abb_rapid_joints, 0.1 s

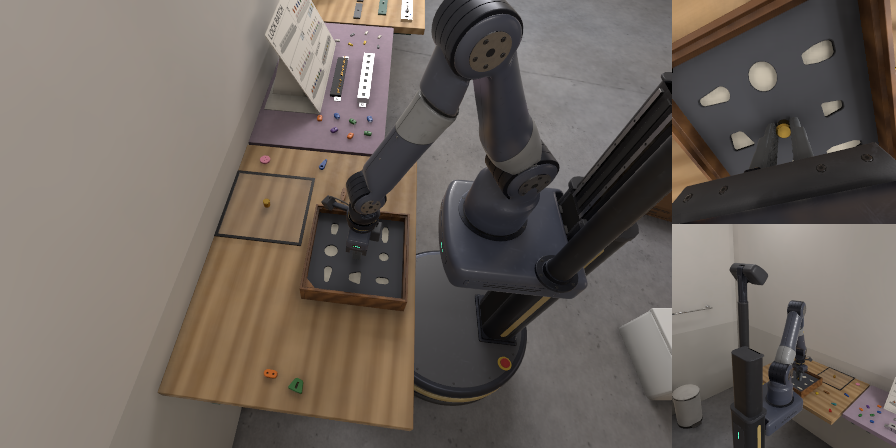R joints -19 38 114 0 27 24, 378 111 50, 2 1 -100, -10 -99 -1, 19. Torso joints 525. Base. Camera 382 596 871, 6 -56 -83, -99 -12 1
MoveAbsJ [-19.0,38.1,114.0,0.5,26.8,24.5], vmax, fine, tool0;
g_MoveTo 18.6;
Set_torso [524.9];
Set_base [0.0,0.0,0.0];

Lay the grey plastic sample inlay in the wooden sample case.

MoveAbsJ [-19.0,38.7,114.1,0.5,26.1,24.3], vmax, fine, tool0;
g_MoveTo 8.8;
Set_base [0.1,0.0,0.0];
